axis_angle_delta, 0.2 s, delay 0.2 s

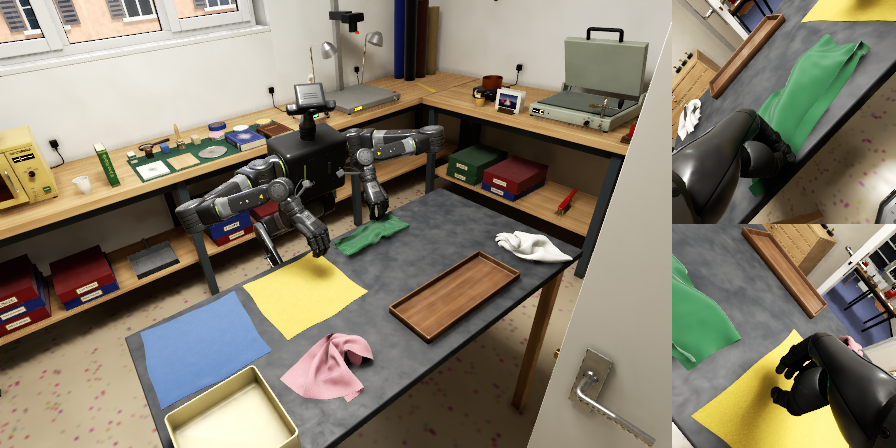R 469 -252 77, 0 0 -100, 94 34 0, 18, tips 15 30 124, 21 63 125, 4 64 125, -13 64 122, -28 66 110. L 370 57 16, 0 0 -100, -97 26 0, 0, tips 11 -52 121, 20 -43 123, 1 -52 126, -13 -47 122, -28 -49 109. Base. Camera 1363 -757 823, -71 46 -54, 58 81 -8

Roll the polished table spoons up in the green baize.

right position: 0.0 0.4 0.1; gripper: 6.0; thumb: 0.0 -2.3 0.0; index: 0.0 2.4 0.0; middle: 0.0 2.4 0.0; ring: 0.1 2.0 0.0; little: 0.1 2.3 -0.1
left position: 0.0 0.0 0.9; rotation: 0.04 0.97 0.25 0.2; gripper: 5.5; thumb: 0.3 4.6 0.4; index: 0.2 -4.4 0.3; middle: 0.2 -3.3 0.1; ring: -0.1 -4.2 0.0; little: 0.0 -3.5 0.1
